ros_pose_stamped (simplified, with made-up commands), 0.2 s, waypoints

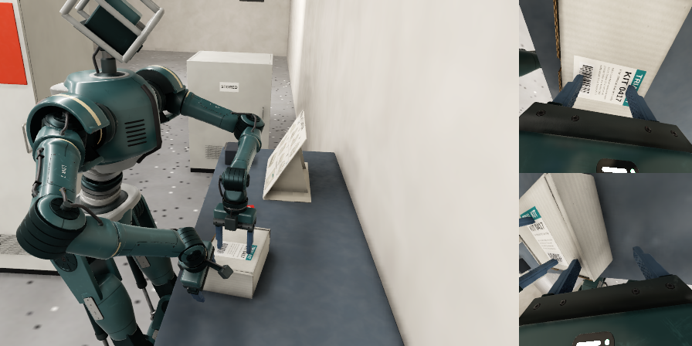R 352 -154 60, -1 53 -85, 2 -85 -53, 93. L 389 -27 90, 0 0 -100, 100 1 0, 75. Base. Camera 679 -975 753, -21 89 -40, 97 25 4
right_pose: {position: {x: 0.3516, y: -0.1535, z: 0.0605}, orientation: {x: -0.962, y: -0.010, z: 0.001, w: 0.273}}
right_gripper: {position: 0.0925}
left_pose: {position: {x: 0.3893, y: -0.0265, z: 0.0896}, orientation: {x: 0.705, y: 0.709, z: -0.001, w: 0.001}}
left_gripper: {position: 0.0755}
base: {forward: 0.0000, left: 0.0000, turn_left: 0.000}

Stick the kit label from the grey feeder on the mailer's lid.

right_pose: {position: {x: 0.3518, y: -0.1537, z: 0.0604}, orientation: {x: -0.962, y: -0.007, z: -0.002, w: 0.272}}
right_gripper: {position: 0.0924}
left_pose: {position: {x: 0.3894, y: -0.0265, z: 0.0956}, orientation: {x: 0.706, y: 0.709, z: -0.005, w: -0.002}}
left_gripper: {position: 0.0757}
base: {forward: 0.0003, left: -0.0002, turn_left: 0.000}
